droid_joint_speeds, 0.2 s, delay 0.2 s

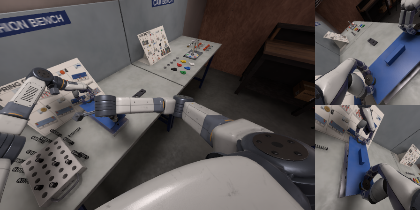R joints 58 10 -70 106 24 -103 73, 511 48 114, 0 0 -100, 100 1 0, 33, tips 14 22 124, 24 70 125, 6 70 125, -10 43 56, -22 42 51. L joints 73 21 -57 39 92 -75 -61, 718 176 114, 0 0 -100, -33 94 0, 33, tips 14 -22 125, 23 -70 125, 6 -70 125, -10 -43 56, -22 -41 51. Torso joints 719. Base. Camera 121 -32 587, 59 -27 -76, -41 -91 0

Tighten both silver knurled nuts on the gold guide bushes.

[0.05, 0.33, 0.13, -0.11, 0.91, 0.97, -1.73, 0.62, 0.005, -0.003, 0.000, -0.005, 0.004, 0.000, 0.000, 0.006, 0.000, 0.000, -0.005, 0.018, 0.001, -0.012, 0.019, -0.26, 0.13, 0.14, 0.81, -1.49, 0.11, 2.47, 0.61, 0.000, 0.000, 0.000, 0.000, 0.000, 0.000, 0.000, 0.000, 0.000, 0.000, 0.001, 0.006, 0.002, 0.002, 0.006, -0.005, 0.000, 0.000, 0.00]
